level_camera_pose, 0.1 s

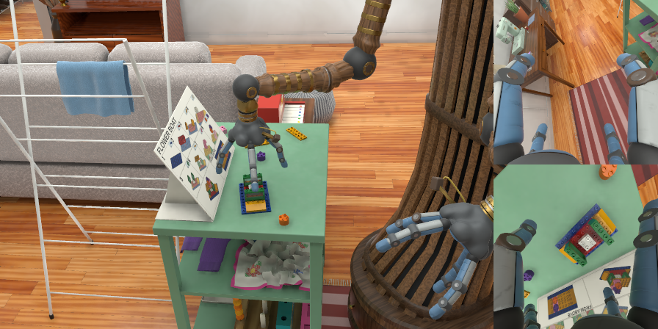R -53 1007 1443, 0 100 -1, -100 0 -7, 194, tips 0 -106 180, 144 0 160, 0 107 180, -146 0 158. L 287 827 789, -75 65 -7, -16 -8 98, 195, tips 0 110 179, 110 0 179, 0 -110 179, -110 0 179. Base. Camera 1869, -4 57 82, 100 7 0
R487752611500600499400500493194t500500500i500500500m500500500r500500500 L572707447425565493484492598195t500500500i500500500m500500500r500500500 B500500500

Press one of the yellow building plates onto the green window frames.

R487752611500600499400500493195t500495499i503500497m500503499
